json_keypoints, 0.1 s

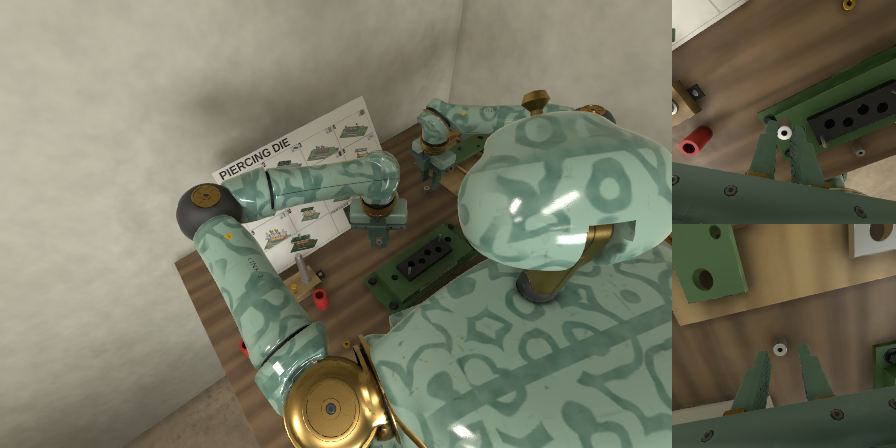R 580 -182 44, 0 0 -100, -97 -26 0, 30. L 405 46 119, 0 1 -100, -43 -90 -1, 14. Base. Camera -12 215 779, 60 -12 -79, -33 -94 -12
{"right": {"points": [579.6, -181.5, 164.4, 603.8, -175.5, 44.4, 555.6, -188.5, 44.4]}, "left": {"points": [404.9, 44.8, 239.4, 397.5, 30.4, 119.2, 412.3, 61.5, 119.5]}, "base": [0.0, 0.0, 0.000]}

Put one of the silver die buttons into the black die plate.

{"right": {"points": [579.4, -181.2, 164.6, 603.7, -175.2, 44.6, 555.5, -188.1, 44.6]}, "left": {"points": [380.3, 5.7, 220.8, 376.2, -2.9, 100.8, 385.6, 14.8, 100.9]}}
